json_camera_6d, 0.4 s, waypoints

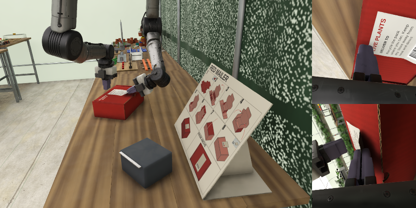R -126 -68 1158, -84 32 43, 44 87 23, 0. L -246 -88 1163, -2 91 41, 95 14 -27, 0. Base. Camera 1277, -4 -92 -39
{"right": {"position": [-0.126, -0.068, 1.158], "rotation": [0.305, -0.383, 0.872, 0.442, 0.868, 0.227], "gripper": 0.000}, "left": {"position": [-0.246, -0.088, 1.163], "rotation": [0.306, -0.380, 0.873, 0.952, 0.144, -0.271], "gripper": 0.000}, "base": [0.000, 0.000, 0.000]}

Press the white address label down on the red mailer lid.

{"right": {"position": [-0.125, -0.068, 1.158], "rotation": [0.304, -0.382, 0.873, 0.445, 0.867, 0.225], "gripper": 0.000}, "left": {"position": [-0.236, -0.077, 1.193], "rotation": [0.306, -0.382, 0.872, 0.952, 0.145, -0.270], "gripper": 0.000}, "base": [0.000, 0.000, 0.000]}
